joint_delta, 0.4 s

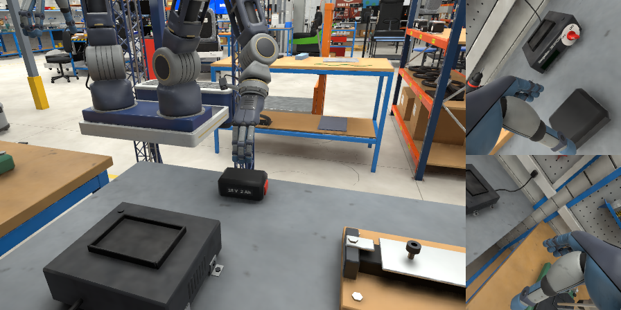R joints -35 -12 -1 118 -28 46 49, 538 34 363, 0 0 -100, 100 0 0, 81, tips 13 -10 103, 18 89 104, 3 90 105, -11 90 102. L joints 68 23 10 127 75 27 -124, 495 446 113, 0 0 -100, -100 -7 0, 81, tips 13 10 103, 18 -89 104, 3 -89 105, -11 -90 102. Torso joints 603. Camera 1100 637 386, -86 -31 -41, -33 95 -2

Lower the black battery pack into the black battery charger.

L506529519506567478429500
